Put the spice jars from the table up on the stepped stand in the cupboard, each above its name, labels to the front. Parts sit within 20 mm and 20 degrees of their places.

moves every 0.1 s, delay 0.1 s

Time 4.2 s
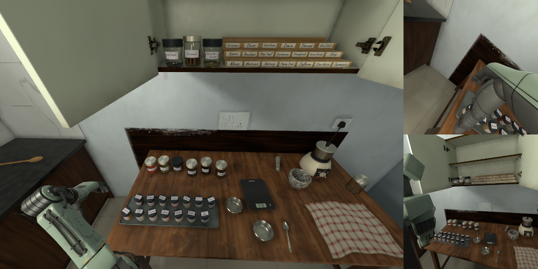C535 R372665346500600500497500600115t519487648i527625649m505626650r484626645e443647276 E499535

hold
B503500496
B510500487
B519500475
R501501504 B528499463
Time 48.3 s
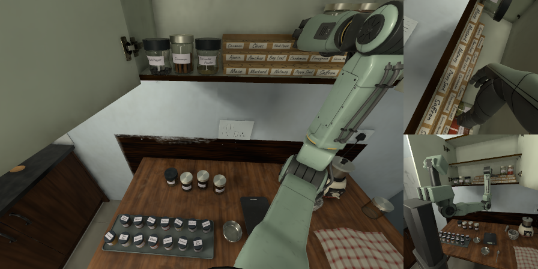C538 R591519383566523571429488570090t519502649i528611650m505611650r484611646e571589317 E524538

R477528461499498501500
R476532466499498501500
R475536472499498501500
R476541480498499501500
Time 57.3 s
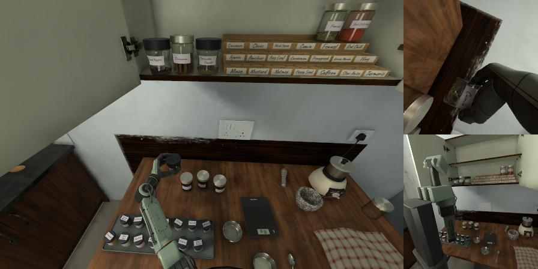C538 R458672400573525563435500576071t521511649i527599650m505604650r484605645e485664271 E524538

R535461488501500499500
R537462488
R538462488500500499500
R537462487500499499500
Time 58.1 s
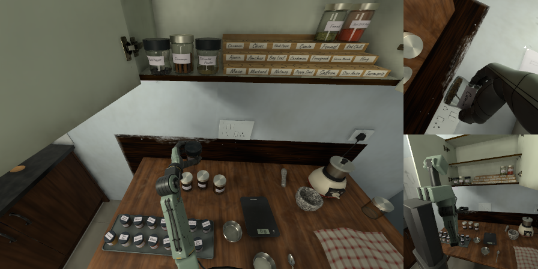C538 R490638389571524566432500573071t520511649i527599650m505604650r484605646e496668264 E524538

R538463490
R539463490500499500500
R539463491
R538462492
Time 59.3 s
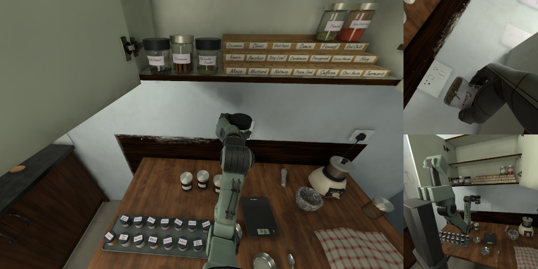C538 R540589378568525569429500570071t520511649i527599650m505604650r484605646e519653297 E524538

R534461484
R534462480501499500500
R532461478
R531460479501499500500t497535494m501487498
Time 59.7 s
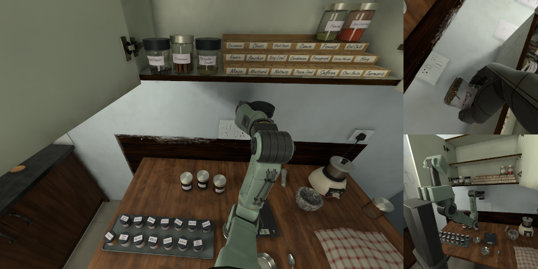C538 R555572371567524571427500569071t520511649i527599650m505604650r484605646e539639307 E524538

R529459481502499500500
R528458484502499500500
R527455489
R526454493501499500500t499536494r501494500
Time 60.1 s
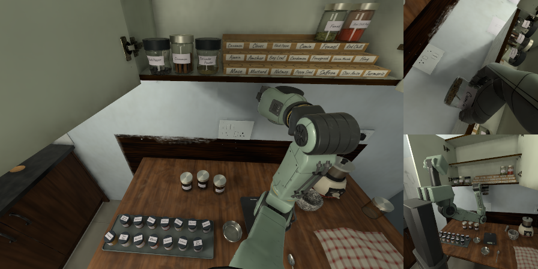C538 R568554363565523572426499567071t519511649i527599650m505604650r484606646e560622309 E524538

R522455498
R519457501500500500500
R515463504
R510472505500501500500t500537493i500481498
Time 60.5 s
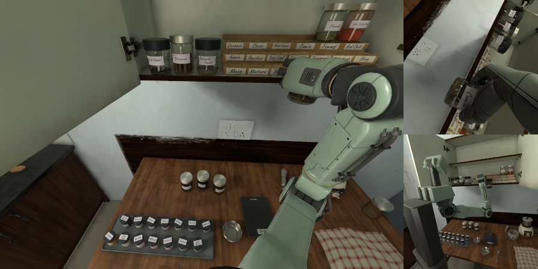C538 R579534361564523573425498567071t519511649i527599650m505604650r484606646e574602309 E524538

R505484503
R501494501
hold
hold
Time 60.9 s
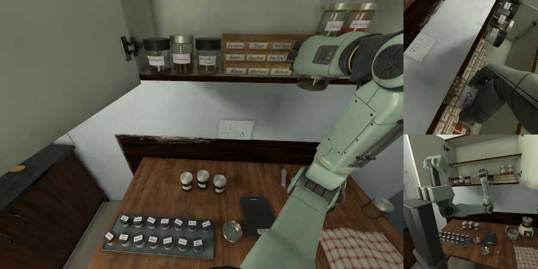C538 R582527363565523572426498567071t519511649i528599650m505604650r484606646e577594310 E524538

R504489505
R508477512
R511469520499501500500
R512467527
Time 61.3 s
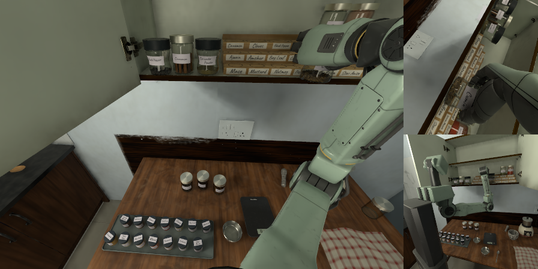C538 R584520366565523572426498567071t519511649i528599650m506604650r484606646e577589311 E524538

R512469535500501499500t501537493r500494500
R513472542
R512476547501501499500
R511479548
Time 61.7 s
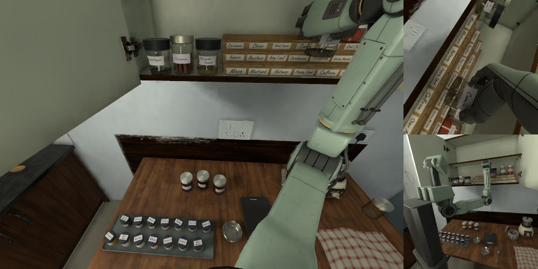C538 R590507383566524571427499568071t519511649i528599650m505604650r484606646e573576317 E524538

R510482550502500498500
R510485550503500498500
R509488549t501536494i499482498
R508491546
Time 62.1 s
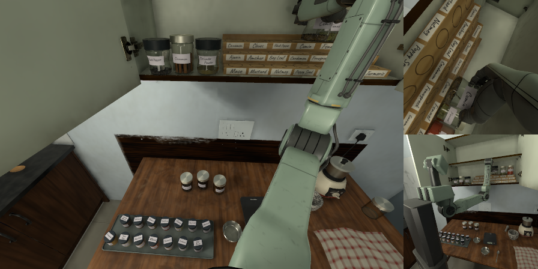C538 R595500404567522571427499569071t519511649i528599650m505604650r484606646e566566323 E524538

R507494542501500499500
R507497538500500499500
R507501532499500500500
R507504528
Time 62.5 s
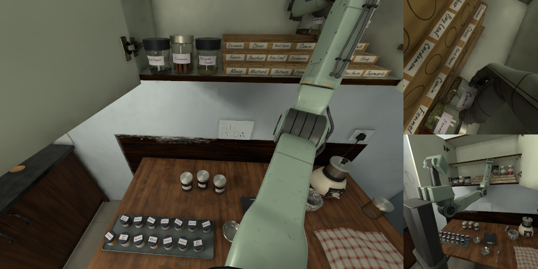C538 R599498422567523570428500569071t520511649i527599650m505604650r484606646e561556326 E524538

R506508521500500501500
R504511515
R502512508
R501511504
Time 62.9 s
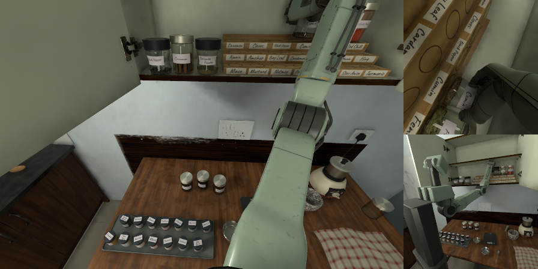C538 R601502431567524570428500569071t520511649i527599650m505604650r484606646e558551326 E524538

R500506501
hold
hold
hold
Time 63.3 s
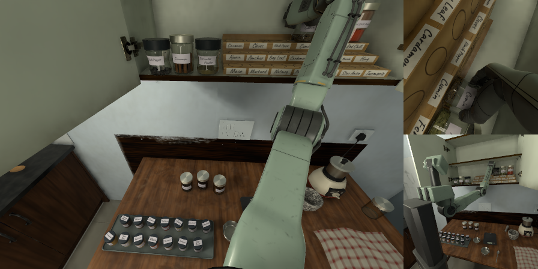C538 R601504432567524570428500569071t520511649i527599650m505604650r484606646e558554327 E524538

R500500500t501528497i499486499m500490499r501496500
Rt500509500i500495500m500497500r500498500
Rt500499500i500501500m500501500r500501500
hold
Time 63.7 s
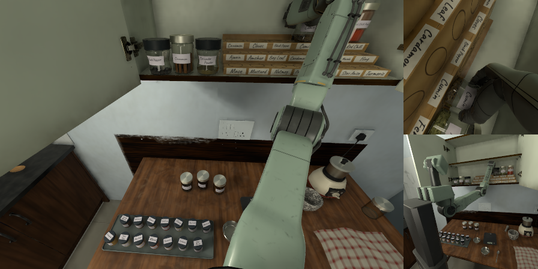C538 R601504432567524570428500569073t520510649i527599650m505604650r484606646e558554327 E524538

Ri500501500m500501500r500502500
Rt500501500i500501500m500501500
Rt500498500i500503500m500503500r500503500
Rt500493500i500507500m500507500r500506500
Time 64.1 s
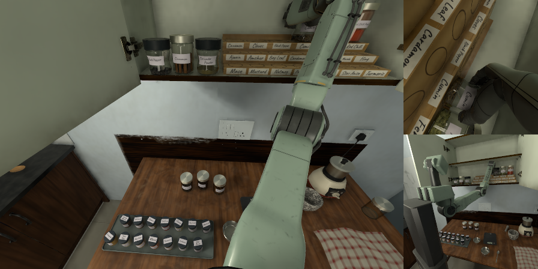C538 R601504432567524570428500569076t520509649i527601650m505606650r484608646e558554327 E524538

Rt500489500i500510500m500509500r500509500
Rt500490500i500510500m500510500r500511500
Rt500495500m500506500r500507500
Rm500502500r500502500
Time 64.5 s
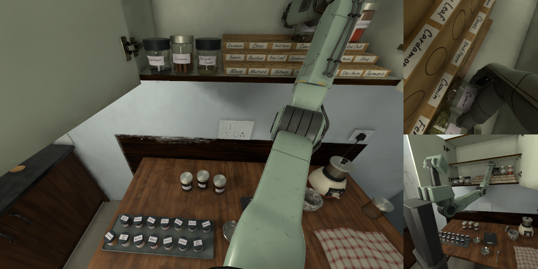C538 R601504432567524570428500569098t520498649i527613650m505617650r484619646e558554327 E524538

Rm500499500
Rm500498500r500498500
Rm500497500r500497500
hold
Rr500497500
R499500499
R495500494
R489500489
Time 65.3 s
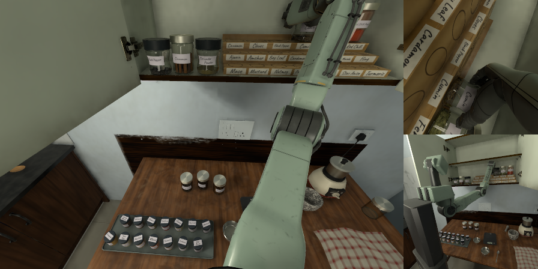C538 R601504431567524570428500569098t519497649i527614650m505615650r484616646e558554327 E524538

R484500484
R482502480500499500500
R479504472
R479506464
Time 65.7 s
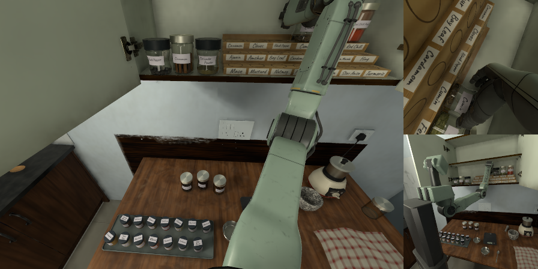C538 R594504425567523571427499569098t519497649i527614650m505615650r484615646e558561328 E524538

R481509458500499501500
R483512455501499502500
R485515453
R487518452500499501500
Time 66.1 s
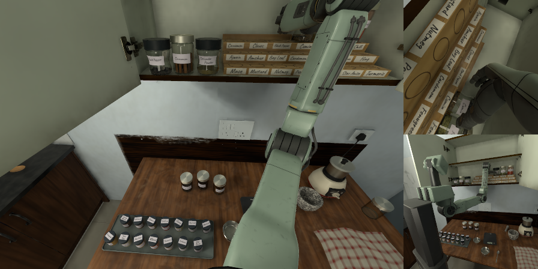C538 R586508407565523572426498568098t520497649i527614650m505615650r484615646e560574327 E524538

R488521452500499502500
R488522452500499502500
R488524453500499502500
R487527455501499501500
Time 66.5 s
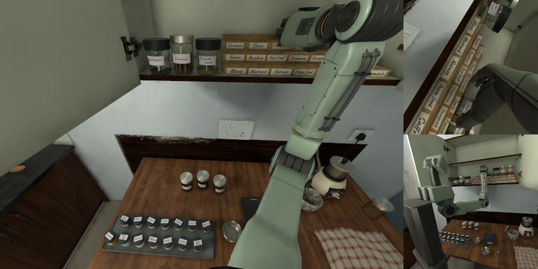C538 R580517386564522574425496566098t520497649i527614650m505615650r484615646e565586322 E524538

R487531460
R487534466500500501500
R487537474
R487540480
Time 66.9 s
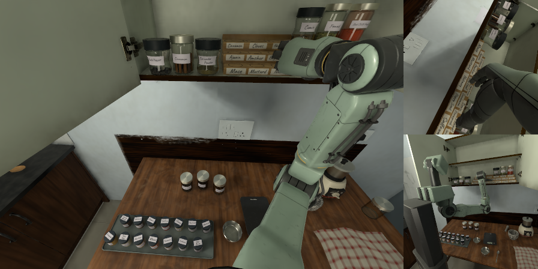C538 R574530368563521575425494566098t520497649i527614650m505615650r484615646e569600315 E524538

R486543488498501501500
R484545495498502501500
R482545503498503500500
R481545511497503500500
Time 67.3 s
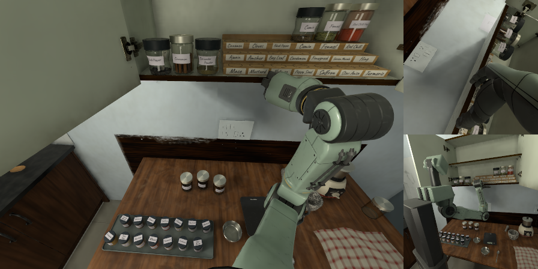C538 R568548362564522573426494567098t520497649i527614650m505615650r484615646e563617310 E524538

R480545517496503500500
R479544521496504500500
R477543521497505500500
R474543520498505500500
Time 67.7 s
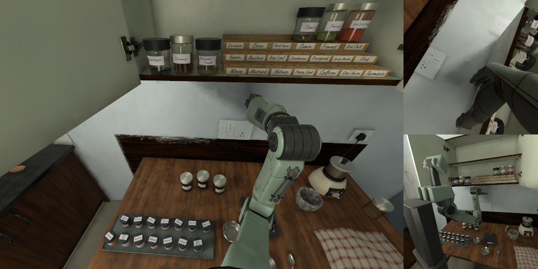C538 R559568368568525569429497571098t520497649i527614650m505615650r484615646e544635309 E524538

R472543517499505500500
R470543514500505500500
R469543511501505499500
R467544509501504499500
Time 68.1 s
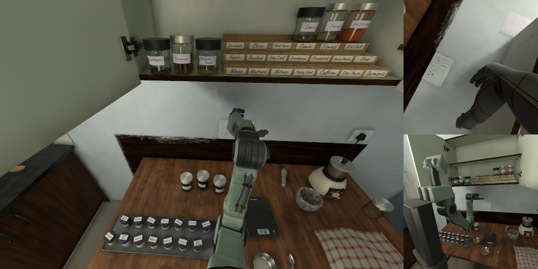C538 R548587376573527563435498576098t520497649i527614650m505615650r484615646e522651299 E524538

R466543507501504499500
R467542506501504499500
R467543506502504499500
R466543506502504499500
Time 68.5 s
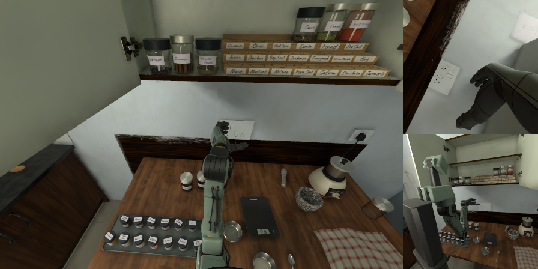C538 R534606379578525558441498581098t520497649i527614650m505615650r484615646e507663281 E524538

R466543506502504499500
R467542507502503499500
R467543507501503499500
R467543507501504500500
